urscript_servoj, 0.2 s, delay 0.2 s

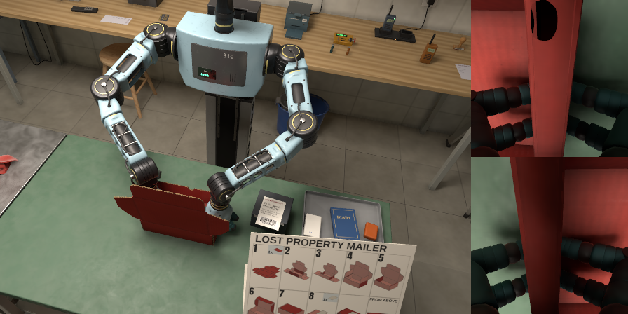R joints 75 24 -97 72 81 -73 -41, 534 -121 820, 0 0 -100, 0 100 0, 7, tips 19 -12 108, 19 11 107, -19 11 108, -19 -12 108. L joints 77 24 -99 72 84 -71 -40, 534 111 822, 0 -4 -100, -1 100 -4, 7, tips 19 14 106, 19 -9 104, -19 -10 104, -19 13 107. Torso joints 716. Base. Camera 1163 267 1882, -66 -12 -74, -23 97 5
servoj([1.3108, 0.4244, -1.6956, 1.2506, 1.4098, -1.2771, -0.7096]) # right
rq_move(240) # right
set_thumb([0.019, -0.012, 0.108]) # right
set_index([0.019, 0.011, 0.107]) # right
set_middle([-0.019, 0.011, 0.108]) # right
set_ring([-0.019, -0.012, 0.108]) # right
servoj([1.3356, 0.4188, -1.7289, 1.2516, 1.4651, -1.2353, -0.6950]) # left
rq_move(239) # left
set_thumb([0.019, 0.014, 0.106]) # left
set_index([0.019, -0.009, 0.104]) # left
set_middle([-0.019, -0.010, 0.104]) # left
set_ring([-0.019, 0.013, 0.107]) # left
set_torso([0.716])
set_base([0.000, 0.000, 0.0000])

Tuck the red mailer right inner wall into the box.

servoj([1.4314, 0.5153, -1.6259, 1.4211, 1.4597, -1.4200, -0.6790]) # right
rq_move(198) # right
set_thumb([0.019, -0.023, 0.110]) # right
set_index([0.019, 0.023, 0.110]) # right
set_middle([-0.019, 0.023, 0.110]) # right
set_ring([-0.019, -0.023, 0.110]) # right
servoj([1.4609, 0.5093, -1.6586, 1.4139, 1.5193, -1.3865, -0.6466]) # left
rq_move(195) # left
set_thumb([0.019, 0.026, 0.111]) # left
set_index([0.019, -0.023, 0.110]) # left
set_middle([-0.019, -0.023, 0.110]) # left
set_ring([-0.019, 0.027, 0.111]) # left
set_base([0.000, 0.000, 0.0003])
